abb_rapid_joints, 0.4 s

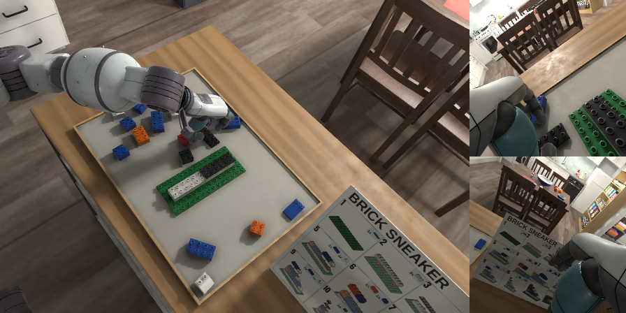R joints 121 67 -38 104 -102 105 -152, 671 -452 365, 0 0 -100, 100 0 0, 119, tips 21 -14 152, 30 130 154, 6 130 155. L joints 104 38 -59 103 45 -88 54, 838 120 38, 0 -2 -100, -100 -2 0, 21, tips 24 -29 133, 25 -87 135, 9 -54 92. Torso joints 285. Base. Camera 505 -319 848, 37 36 -85, 82 -56 12
T_ROB_R: MoveAbsJ [121.1,67.2,-38.2,103.9,-102.0,105.1,-152.0], vmax, fine, tool0;
T_ROB_R: g_MoveTo 119.0;
T_ROB_R: Set_thumb [21.3,-13.6,151.9];
T_ROB_R: Set_index [29.9,129.6,153.6];
T_ROB_R: Set_middle [5.8,130.3,154.5];
T_ROB_L: MoveAbsJ [103.6,37.7,-59.1,103.1,45.4,-88.3,54.4], vmax, fine, tool0;
T_ROB_L: g_MoveTo 21.4;
T_ROB_L: Set_thumb [24.1,-29.2,133.1];
T_ROB_L: Set_index [25.2,-87.4,135.3];
T_ROB_L: Set_middle [8.8,-54.5,92.4];
Set_torso [285.5];
Set_base [0.0,0.0,0.0];

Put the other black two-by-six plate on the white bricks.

T_ROB_R: MoveAbsJ [121.0,67.2,-38.3,104.0,-102.1,105.0,-151.9], vmax, fine, tool0;
T_ROB_R: Set_thumb [21.2,-13.5,151.9];
T_ROB_L: MoveAbsJ [104.0,37.3,-60.4,103.1,42.6,-91.5,59.7], vmax, fine, tool0;
T_ROB_L: g_MoveTo 21.6;
T_ROB_L: Set_thumb [24.1,-29.3,132.7];
T_ROB_L: Set_index [25.2,-87.6,135.4];
T_ROB_L: Set_middle [8.3,-54.5,92.7];
Set_torso [286.4];
Set_base [0.1,0.0,0.0];
